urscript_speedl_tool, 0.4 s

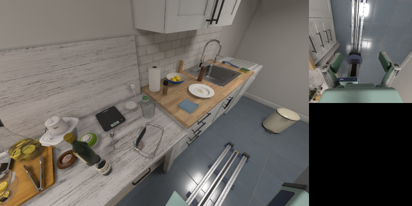R 910 328 347, 0 100 0, 73 0 -68, 96. Base. Camera 600, 0 66 75, 100 0 0

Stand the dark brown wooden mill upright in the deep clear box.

speedl(in_tool([0.000, 0.000, 0.000, 0.00, 0.00, 0.00]), a=5)
rq_move(0)
set_base([0.260, -0.039, 0.306])
